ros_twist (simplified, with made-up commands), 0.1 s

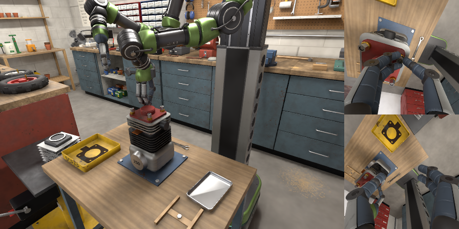R 535 -334 384, 0 0 -100, -59 -81 0, 70, tips 0 -45 145, 12 43 147, -12 43 146. L 507 -137 254, 0 -1 -100, -98 -20 1, 0, tips 0 10 145, 12 -10 147, -12 -5 145. Base. Camera 1027 395 549, -71 -56 -44, -61 79 -4

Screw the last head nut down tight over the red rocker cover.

right_twist: {linear: {x: 0.000, y: 0.000, z: 0.000}, angular: {x: 0.00, y: 0.00, z: 0.00}}
right_gripper: {position: 0.070}
right_thumb: {thumb_x: 0.000, thumb_y: 0.000, thumb_z: 0.000}
right_index: {index_x: 0.000, index_y: 0.000, index_z: 0.000}
right_middle: {middle_x: 0.000, middle_y: 0.000, middle_z: 0.000}
left_twist: {linear: {x: 0.002, y: 0.003, z: -0.003}, angular: {x: 0.00, y: -0.04, z: 0.05}}
left_gripper: {position: 0.000}
left_thumb: {thumb_x: 0.000, thumb_y: 0.039, thumb_z: 0.019}
left_index: {index_x: 0.000, index_y: -0.041, index_z: 0.020}
left_middle: {middle_x: 0.000, middle_y: -0.015, middle_z: 0.002}
cmd_vel: {linear: {x: 0.000, y: 0.000}, angular: {z: 0.00}}
